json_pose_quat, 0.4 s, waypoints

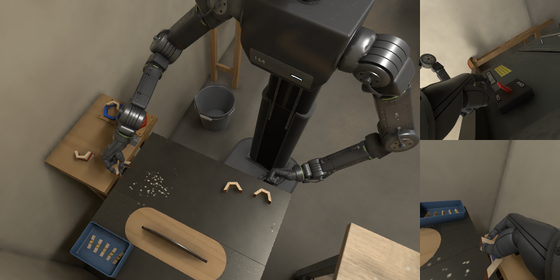R 570 -313 983, 34 37 -87, 78 -63 4, 0, tips 12 32 104, 13 48 105, 5 38 53, -8 34 48, -18 35 43. L 272 121 820, 96 -13 -26, 14 99 0, 0, tips 28 -65 79, 24 -92 102, 4 -33 53, -8 -31 49, -19 -31 46. Base. Camera 691 181 1878, -39 -30 -87, -58 81 -2
{"right": {"position": [0.570, -0.313, 0.983], "rotation": [0.095, -0.870, -0.420, -0.241], "gripper": 0.000, "thumb": [0.012, 0.032, 0.104], "index": [0.013, 0.048, 0.105], "middle": [0.005, 0.038, 0.053], "ring": [-0.008, 0.034, 0.048], "little": [-0.018, 0.035, 0.043]}, "left": {"position": [0.272, 0.121, 0.820], "rotation": [0.605, 0.056, 0.793, -0.042], "gripper": 0.000, "thumb": [0.028, -0.065, 0.079], "index": [0.024, -0.092, 0.102], "middle": [0.004, -0.033, 0.053], "ring": [-0.008, -0.031, 0.049], "little": [-0.019, -0.031, 0.046]}, "base": [0.000, 0.000, 0.000]}

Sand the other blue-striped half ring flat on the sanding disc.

{"right": {"position": [0.570, -0.247, 0.945], "rotation": [0.063, -0.914, -0.312, -0.252], "thumb": [0.014, 0.044, 0.100], "index": [0.015, 0.036, 0.101], "little": [-0.018, 0.034, 0.044]}, "left": {"rotation": [0.604, 0.056, 0.794, -0.042], "thumb": [0.027, -0.066, 0.079], "middle": [0.004, -0.033, 0.054], "ring": [-0.008, -0.032, 0.049], "little": [-0.018, -0.031, 0.046]}}
